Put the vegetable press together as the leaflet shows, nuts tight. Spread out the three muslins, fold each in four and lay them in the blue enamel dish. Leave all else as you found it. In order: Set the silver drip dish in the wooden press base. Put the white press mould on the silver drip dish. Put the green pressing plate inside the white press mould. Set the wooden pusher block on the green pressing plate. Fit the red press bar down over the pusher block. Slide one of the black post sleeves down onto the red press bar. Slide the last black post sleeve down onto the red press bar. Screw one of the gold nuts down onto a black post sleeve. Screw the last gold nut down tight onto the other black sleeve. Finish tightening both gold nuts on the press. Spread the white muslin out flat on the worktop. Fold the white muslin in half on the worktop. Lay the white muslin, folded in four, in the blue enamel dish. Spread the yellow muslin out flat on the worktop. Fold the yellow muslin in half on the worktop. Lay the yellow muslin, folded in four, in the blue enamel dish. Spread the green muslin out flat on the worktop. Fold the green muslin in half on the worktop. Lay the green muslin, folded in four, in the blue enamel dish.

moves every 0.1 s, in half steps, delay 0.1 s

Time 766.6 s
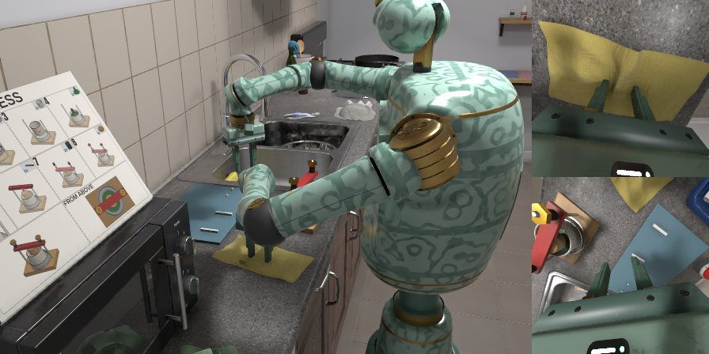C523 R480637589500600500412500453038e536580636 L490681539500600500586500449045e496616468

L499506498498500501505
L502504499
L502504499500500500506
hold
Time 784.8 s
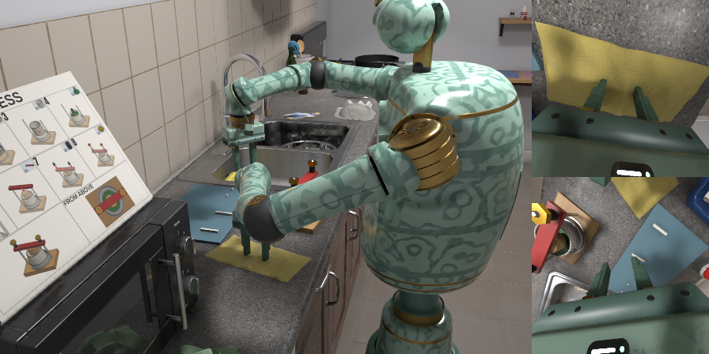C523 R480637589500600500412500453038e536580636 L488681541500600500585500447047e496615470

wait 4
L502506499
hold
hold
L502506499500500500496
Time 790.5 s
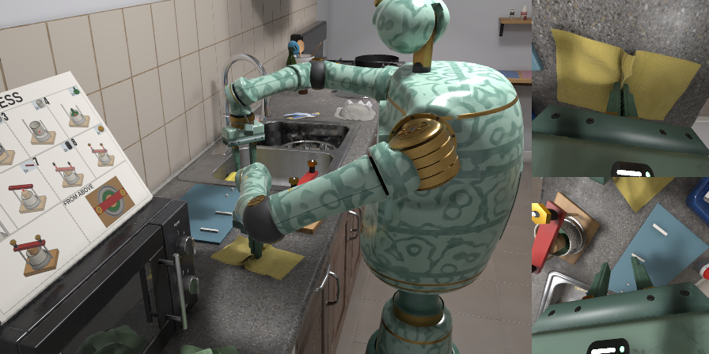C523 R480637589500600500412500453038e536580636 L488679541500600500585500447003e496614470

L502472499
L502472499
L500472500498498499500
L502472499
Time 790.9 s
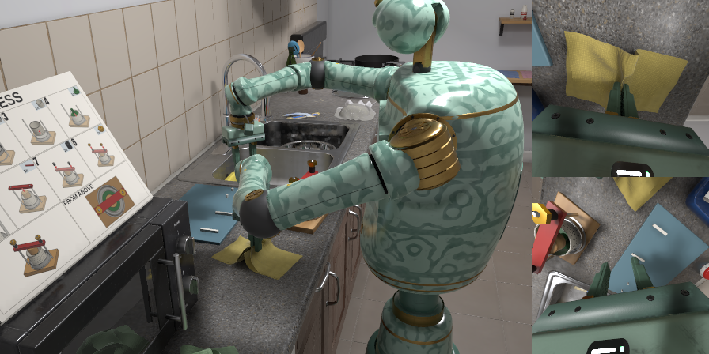C523 R480637589500600500412500453038e536580636 L488674541500600500585500447003e495612469

L502470499
L502472499
L502478499
L502484499
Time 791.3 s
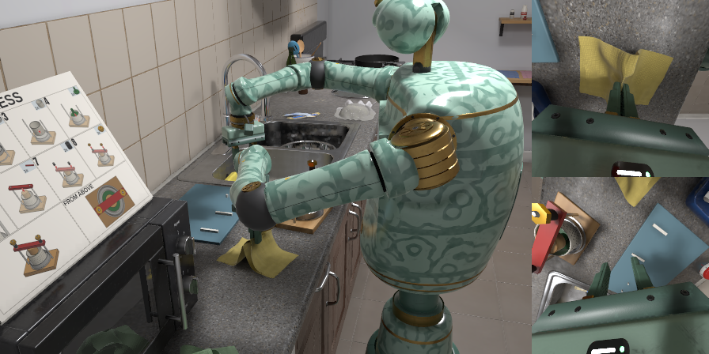C523 R480637589500600500412500453038e536580636 L488669541500600499585499448003e493608470

L502490499
L500496500
hold
hold
L502488499
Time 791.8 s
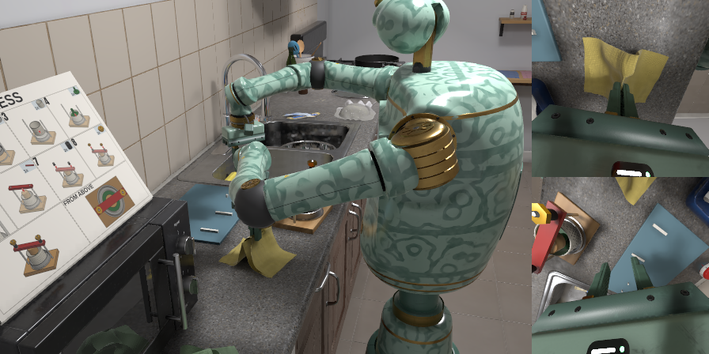C523 R480637589500600500412500453038e536580636 L488667541500600499585499448003e493606470

L502474499
L500458500501500502500
L499448498
L498442499
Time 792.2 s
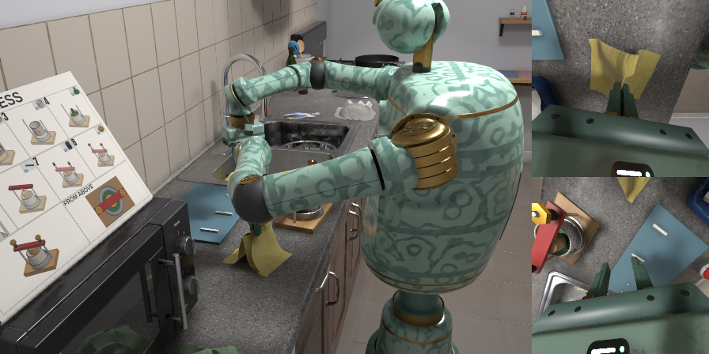C523 R480637589500600500412500453038e536580636 L488662541500600500585500448003e492603469

L496444499502500501500
L487446497503498505500
L476450496504496507500
L465454495504496507500
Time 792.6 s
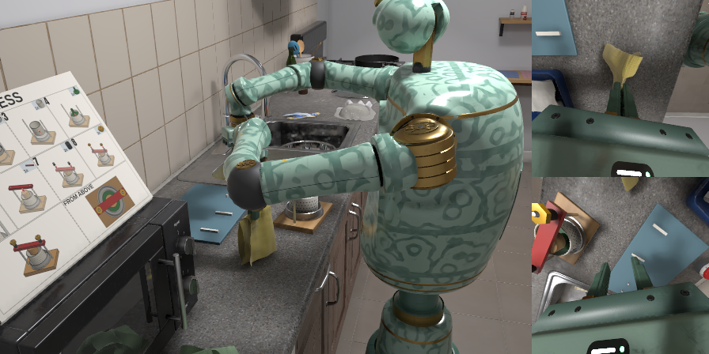C523 R480637589500600500412500453038e536580636 L486650541497600501586503448003e490595468

L457460495504496509500
L450472492505494511500
L446484491507492511500
L442492492507492513500
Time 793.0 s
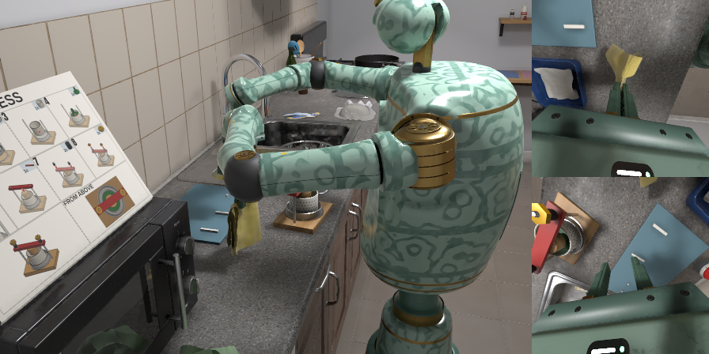C523 R480637589500600500412500453038e536580636 L476642539490599505587511452003e489590465

L440496491506492515500e501514489
L442496492506492515500
L442496490506492515500
L442498492505492513500
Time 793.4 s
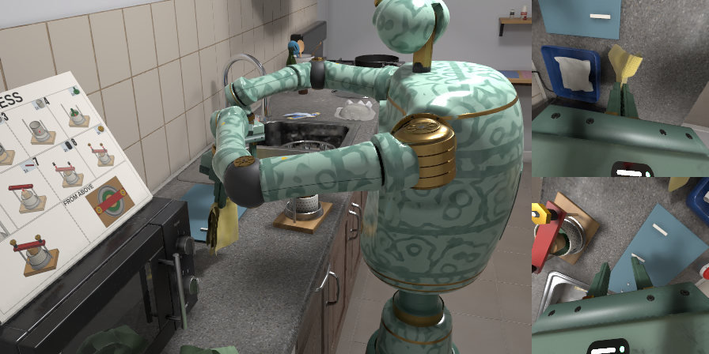C523 R480637589500600500412500453038e536580636 L463641538480598508588521458003e489593462

L440498493505492513500
L441496495505492513500
L443496496507492513500
L442496499508492514500
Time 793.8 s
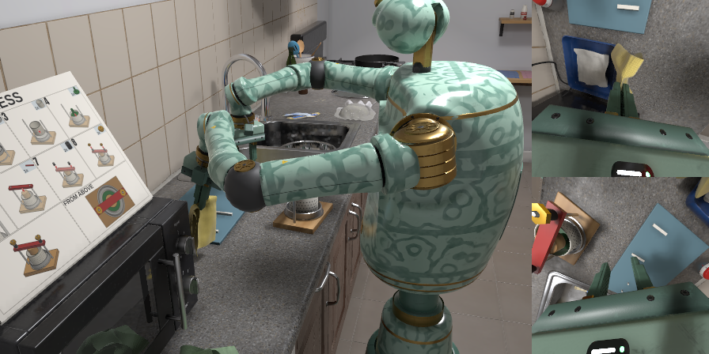C523 R480637589500600500412500453038e536580636 L452641536472596510588530464003e490594462

L441498503506494517500
L442498507505496517500
L440498507507498519500
L440498507507498519500
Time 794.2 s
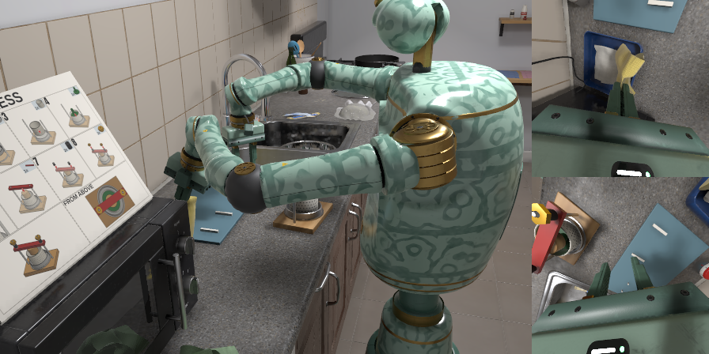C523 R480637589500600500412500453038e536580636 L439641537462592513586540469003e490595464

L442498509507498521500
L443500511507498521500
L441502511507498519500
L441502511505500519500
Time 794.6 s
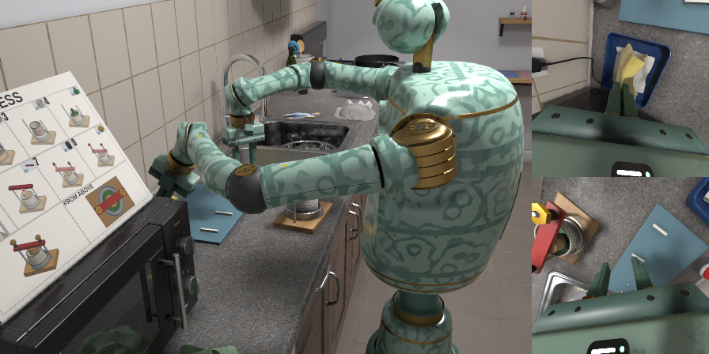C523 R480637589500600500412500453038e536580636 L426641539450585517580553473003e490597467

L443500513506500521500
L444500515507498519500
L446502516507498519500
L457502516506500515500
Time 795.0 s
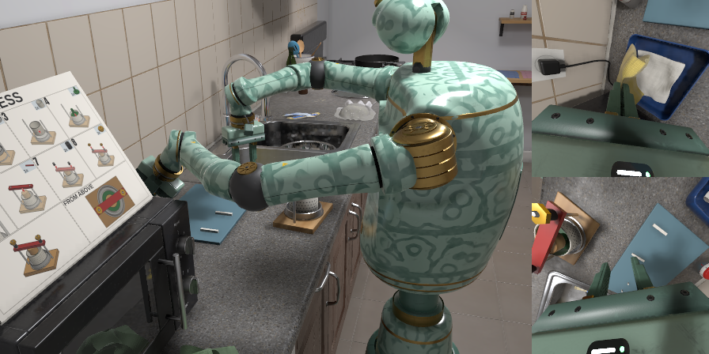C523 R480637589500600500412500453038e536580636 L413641541439577519573564476003e491598473

L468502511505500511500
hold
L497498503501500504500
hold
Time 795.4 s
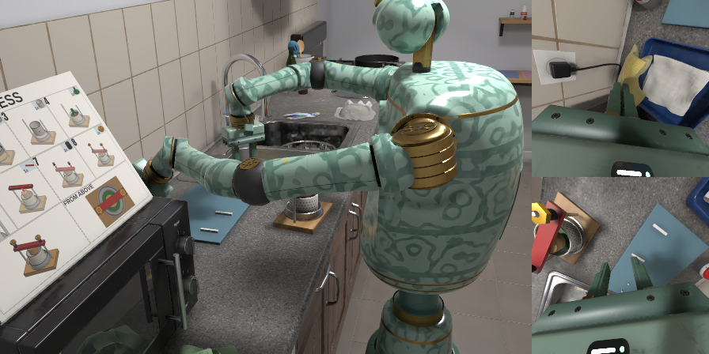C523 R480637589500600500412500453038e536580636 L406642543433571521568570478003e492599478

hold
hold
hold
hold
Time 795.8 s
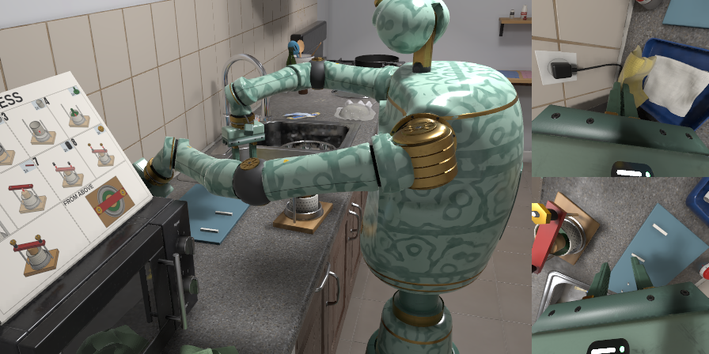C523 R480637589500600500412500453038e536580636 L406642543432570521567571478003e492599478

hold
hold
hold
hold
